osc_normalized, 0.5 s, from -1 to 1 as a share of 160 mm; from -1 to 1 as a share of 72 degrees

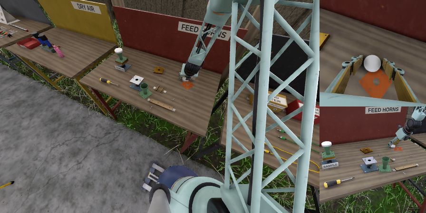R 840 368 30, 58 15 -80, 26 -97 0, 83. Camera 43 242 710, 49 25 -84, 45 -89 0

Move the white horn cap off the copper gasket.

[-0.001, 0.000, 0.000, 0.000, 0.000, 0.000, 0.30]
